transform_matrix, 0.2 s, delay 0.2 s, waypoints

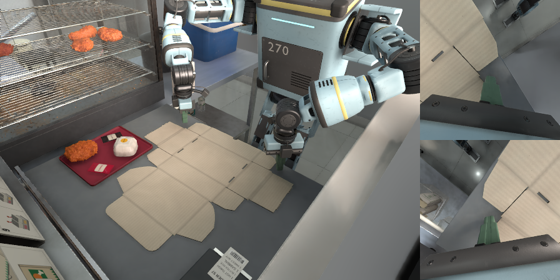R 482 -223 30, -7 -6 -100, 59 80 -9, 0. L 461 208 29, -7 5 -100, -68 73 8, 0. Base. Camera 1104 442 630, -60 -51 -61, -66 75 3
right matrix: -0.805 0.589 -0.070 0.482 0.593 0.803 -0.061 -0.223 0.020 -0.091 -0.996 0.030; gripper: 0.000
left matrix: -0.733 -0.677 -0.066 0.461 -0.680 0.731 0.047 0.208 0.016 0.080 -0.997 0.029; gripper: 0.000
base: 0.000 0.000 0.000

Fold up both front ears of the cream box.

right matrix: -0.804 0.592 -0.062 0.483 0.595 0.802 -0.056 -0.222 0.017 -0.082 -0.997 0.014
left matrix: -0.732 -0.678 -0.062 0.460 -0.681 0.731 0.047 0.206 0.014 0.077 -0.997 0.013
base: -0.001 0.000 0.000
